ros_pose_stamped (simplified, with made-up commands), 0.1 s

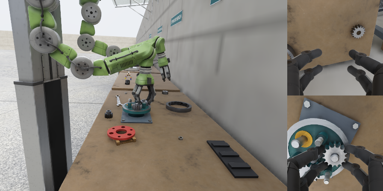R 458 20 73, 0 0 -100, 77 64 0, 38, tips 20 -27 146, 18 27 147, -18 21 146, -18 -22 146. L 540 418 146, 30 13 -95, -6 99 12, 51, tips 18 33 146, 18 -33 146, -18 -34 147, -18 34 147. Base. Camera 628 -853 346, -19 95 -26, 98 21 5
right_pose: {position: {x: 0.4581, y: 0.0205, z: 0.0734}, orientation: {x: -0.426, y: -0.905, z: 0.000, w: 0.002}}
right_gripper: {position: 0.0375}
right_thumb: {thumb_x: 0.0195, thumb_y: -0.0268, thumb_z: 0.1463}
right_index: {index_x: 0.0184, index_y: 0.0267, index_z: 0.1466}
right_middle: {middle_x: -0.0184, middle_y: 0.0215, middle_z: 0.1464}
right_ring: {ring_x: -0.0184, ring_y: -0.0225, ring_z: 0.1464}
left_pose: {position: {x: 0.5396, y: 0.4181, z: 0.1458}, orientation: {x: -0.019, y: 0.986, z: 0.064, w: 0.153}}
left_gripper: {position: 0.0507}
left_thumb: {thumb_x: 0.0183, thumb_y: 0.0335, thumb_z: 0.1462}
left_index: {index_x: 0.0184, index_y: -0.0332, index_z: 0.1462}
left_middle: {middle_x: -0.0184, middle_y: -0.0335, middle_z: 0.1466}
left_ring: {ring_x: -0.0184, ring_y: 0.0338, ring_z: 0.1466}
base: {forward: 0.0000, left: 0.0000, turn_left: 0.000}

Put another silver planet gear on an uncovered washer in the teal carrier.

right_pose: {position: {x: 0.4584, y: 0.0199, z: 0.0733}, orientation: {x: -0.425, y: -0.905, z: 0.000, w: 0.002}}
right_gripper: {position: 0.0409}
right_thumb: {thumb_x: 0.0195, thumb_y: -0.0282, thumb_z: 0.1463}
right_index: {index_x: 0.0184, index_y: 0.0286, index_z: 0.1461}
right_middle: {middle_x: -0.0184, middle_y: 0.0222, middle_z: 0.1464}
right_ring: {ring_x: -0.0184, ring_y: -0.0230, ring_z: 0.1463}
left_pose: {position: {x: 0.5368, y: 0.4651, z: 0.1072}, orientation: {x: 0.146, y: 0.981, z: 0.076, w: 0.104}}
left_gripper: {position: 0.0510}
left_index: {index_x: 0.0184, index_y: -0.0336, index_z: 0.1462}
left_middle: {middle_x: -0.0184, middle_y: -0.0339, middle_z: 0.1467}
